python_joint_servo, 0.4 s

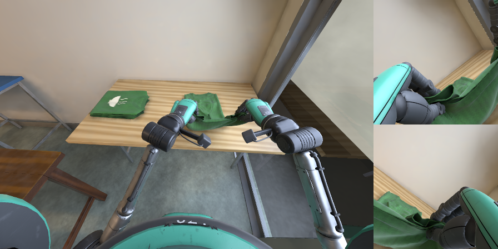R joints -7 22 -1 139 16 -55 12, 462 -182 1059, 54 15 -83, 82 13 56, 0, tips 15 39 126, 21 53 126, 2 50 126, -12 47 121, -27 48 109. L joints 1 2 -31 133 -11 -60 14, 447 -6 1059, 51 -23 -83, -80 23 -55, 0, tips 15 -40 125, 22 -52 126, 4 -51 126, -13 -47 121, -28 -49 110. Torso joints 342. Base. Head 3 46. Camera 98 4 1398, 67 4 -74, 5 -100 0
right.servo_j([-0.128, 0.380, -0.017, 2.430, 0.286, -0.966, 0.214])
right.gripper.move(0.000)
right.move_thumb(0.015, 0.039, 0.126)
right.move_index(0.021, 0.053, 0.126)
right.move_middle(0.002, 0.050, 0.126)
right.move_ring(-0.012, 0.047, 0.121)
right.move_little(-0.027, 0.048, 0.109)
left.servo_j([0.014, 0.043, -0.534, 2.316, -0.190, -1.053, 0.248])
left.gripper.move(0.000)
left.move_thumb(0.015, -0.040, 0.125)
left.move_index(0.022, -0.052, 0.126)
left.move_middle(0.004, -0.051, 0.126)
left.move_ring(-0.013, -0.047, 0.121)
left.move_little(-0.028, -0.049, 0.110)
torso.move(0.342)
base.move(0.000, 0.000, 0.000)
head.move(0.051, 0.798)

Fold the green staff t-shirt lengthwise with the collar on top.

right.servo_j([-0.136, 0.388, -0.020, 2.424, 0.283, -0.952, 0.221])
right.move_thumb(0.018, 0.073, 0.110)
right.move_index(0.020, 0.036, 0.119)
right.move_middle(0.005, 0.040, 0.121)
right.move_ring(-0.012, 0.046, 0.121)
right.move_little(-0.028, 0.049, 0.109)
left.servo_j([0.004, 0.044, -0.534, 2.310, -0.194, -1.041, 0.249])
left.move_thumb(0.021, -0.083, 0.098)
left.move_index(0.018, -0.026, 0.112)
left.move_middle(0.005, -0.037, 0.118)
left.move_little(-0.028, -0.050, 0.109)
torso.move(0.346)
